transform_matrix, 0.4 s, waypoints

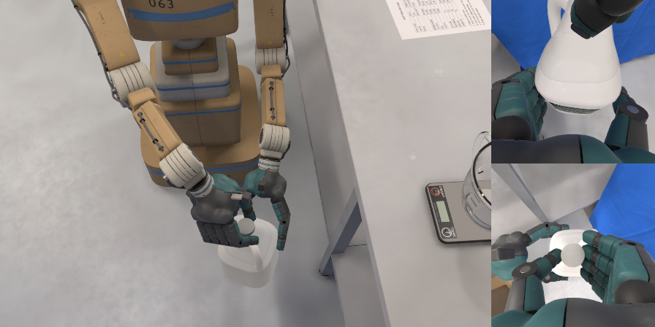R 734 123 732, 25 47 -85, 89 -46 1, 35, tips 0 -33 181, 43 28 181, 14 28 181, -14 28 181, -43 28 181. L 699 164 596, 78 -25 -57, -32 -95 -1, 139, tips 0 91 180, 43 -74 188, 14 -74 188, -14 -73 188, -43 -73 188. Camera 1162 99 1852, -48 4 -88, 9 100 -1
right matrix: 0.382 0.889 0.253 0.734 0.754 -0.458 0.471 0.123 0.534 0.011 -0.845 0.732; gripper: 0.035; thumb: 0.000 -0.033 0.181; index: 0.043 0.028 0.181; middle: 0.014 0.028 0.181; ring: -0.014 0.028 0.181; little: -0.043 0.028 0.181
left matrix: 0.534 -0.316 0.784 0.699 -0.189 -0.949 -0.254 0.164 0.824 -0.012 -0.566 0.596; gripper: 0.139; thumb: 0.000 0.091 0.180; index: 0.043 -0.074 0.188; middle: 0.014 -0.074 0.188; ring: -0.014 -0.073 0.188; little: -0.043 -0.073 0.188

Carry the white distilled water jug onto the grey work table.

right matrix: 0.372 0.893 0.256 0.732 0.745 -0.451 0.491 0.127 0.554 0.008 -0.833 0.855; gripper: 0.020; thumb: 0.000 -0.009 0.174; index: 0.043 0.015 0.177; middle: 0.014 0.015 0.177; ring: -0.014 0.015 0.177; little: -0.043 0.015 0.177
left matrix: 0.531 -0.302 0.791 0.702 -0.173 -0.953 -0.248 0.163 0.829 -0.005 -0.559 0.706; gripper: 0.124; thumb: 0.000 0.060 0.188; index: 0.043 -0.060 0.190; middle: 0.014 -0.060 0.190; ring: -0.014 -0.060 0.190; little: -0.043 -0.060 0.190
